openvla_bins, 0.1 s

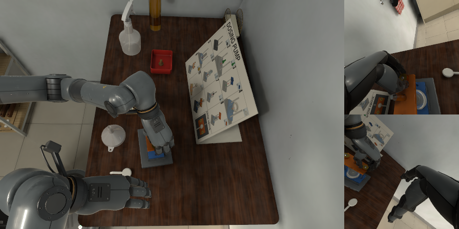R -123 187 526, 0 45 89, 100 -8 4, 96, tips 17 -13 122, 29 103 124, 6 107 125, -18 107 121. L -53 99 713, -7 43 90, -60 -74 31, 18, tips 19 -29 123, 25 -64 125, 6 -63 124, -14 -59 121. Camera 844, 5 -45 -89

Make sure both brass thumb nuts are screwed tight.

128 128 128 128 128 128 255 128 128 128 128 128 128 128 128 128 128 128 128 128 128 127 128 128 128 9 128 138 133 128 122 131 128 125 129 128 128 128
